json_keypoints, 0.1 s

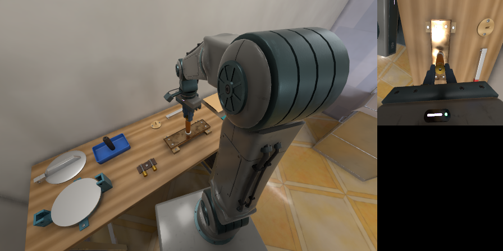R 433 -2 144, -1 1 -100, 91 41 0, 23. Camera -1 127 580, 65 -20 -74, -29 -96 0
{"arm": {"points": [433.5, -3.3, 263.8, 413.2, -11.2, 143.9, 452.5, 6.3, 143.8]}}

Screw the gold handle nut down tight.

{"arm": {"points": [434.5, -3.1, 263.8, 422.9, -1.6, 143.9, 442.9, -3.2, 143.6]}}
